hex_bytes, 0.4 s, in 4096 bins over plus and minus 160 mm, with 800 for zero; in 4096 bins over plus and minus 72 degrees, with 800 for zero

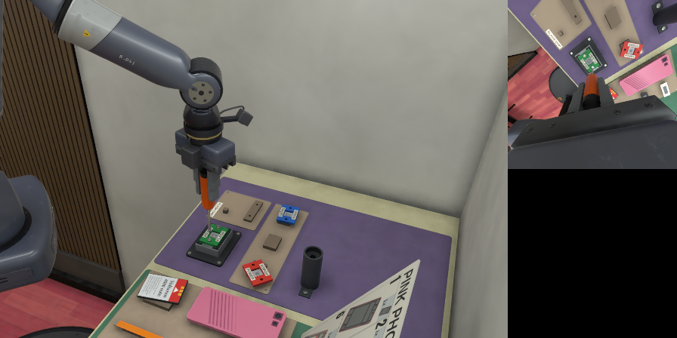R -83 556 719, 0 100 -1, 76 -1 -65, 23. Base. Camera 714, 1 57 82, 100 -1 0

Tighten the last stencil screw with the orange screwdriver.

8447ED7FA804804304DE5800800800
